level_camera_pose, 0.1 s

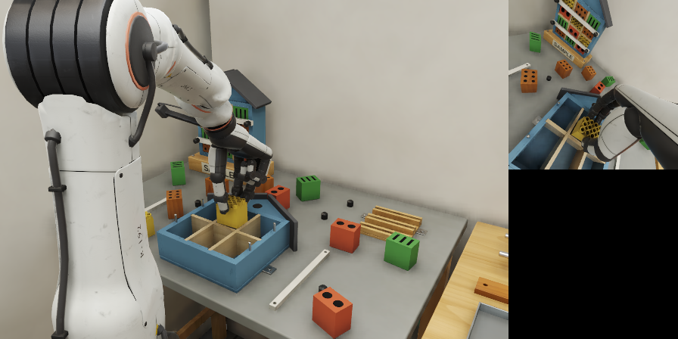R -56 442 866, -6 99 -11, 54 12 83, 35, tips 21 36 177, 34 93 178, 9 92 178, -14 61 79, -31 60 72. Base. Camera 1384, -1 39 92, 100 2 0
R486611467494599489554512583035t500500500i500500500m500500500r500500500l500500500 B500500500

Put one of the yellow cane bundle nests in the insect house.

R486612466494599489554512583021t501515497i499494498m500492497r499500500l501500500
